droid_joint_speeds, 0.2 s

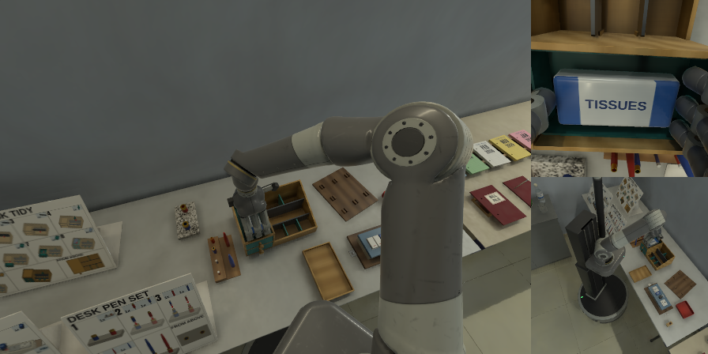R joints -30 47 48 107 -63 57 -151, 272 478 127, 2 -2 -100, -53 -85 1, 118, tips 0 -74 176, 30 67 178, 0 67 179, -30 66 179. Torso joints 774. Base. Head 38 53. Camera -1 203 875, 47 37 -80, 61 -79 0

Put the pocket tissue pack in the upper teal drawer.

[0.00, 0.00, 0.00, -0.01, 0.00, 0.01, -0.01, 0.16, 0.000, 0.000, 0.000, 0.000, 0.005, -0.003, 0.000, 0.007, -0.004, 0.000, 0.007, 0.001, 0.000, 0.000, 0.000, 0.00, 0.00, 0.00]
